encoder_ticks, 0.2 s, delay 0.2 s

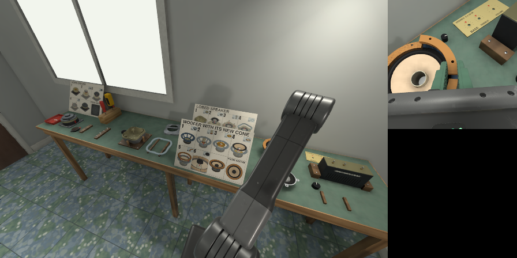R joints 24 59 83 -134 16 -35, 728 -295 116, 60 -48 -64, -63 -78 -1, 16. Torso joints 500. Base. Camera -85 28 758, 76 27 -59, 34 -94 0
2321,2717,2992,522,2226,1653,16,500,0,0,2048

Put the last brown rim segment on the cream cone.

2321,2724,2991,515,2229,1660,9,500,0,0,2048
